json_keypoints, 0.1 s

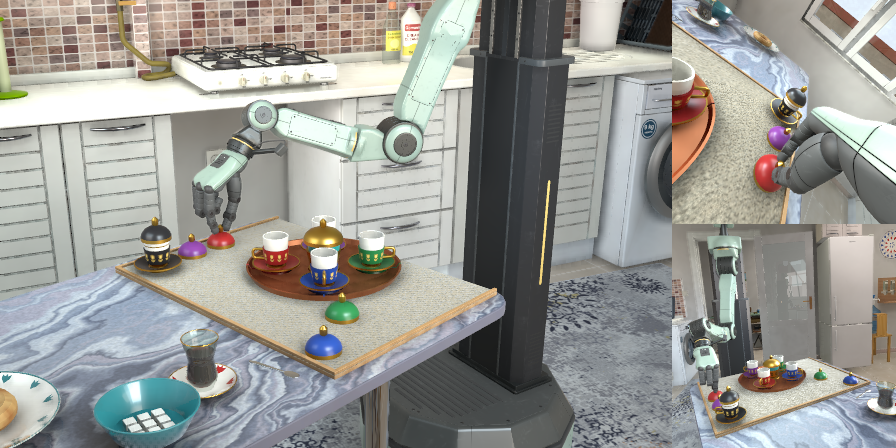R 665 -103 56, 4 1 -100, 99 16 4, 1, tips 19 41 149, 21 70 151, 8 52 89, -13 48 80. Base. Camera 1379 1518 671, -50 -80 -33, -85 53 0
{"arm": {"points": [659.5, -103.7, 175.4, 654.1, -104.4, 55.1, 675.3, -101.0, 56.0], "thumb": [19.3, 40.6, 149.0], "index": [21.3, 70.0, 151.0], "middle": [8.2, 52.3, 89.4], "ring": [-13.3, 48.3, 79.6]}, "base": [0.0, 0.0, 0.000]}

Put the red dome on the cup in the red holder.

{"arm": {"points": [659.5, -103.7, 178.0, 654.6, -104.3, 57.6, 674.7, -101.1, 58.5], "thumb": [20.3, 48.0, 146.4], "index": [22.4, 62.5, 147.4], "middle": [8.2, 51.8, 86.0], "ring": [-13.3, 48.3, 76.1]}, "base": [0.1, 0.0, 0.000]}
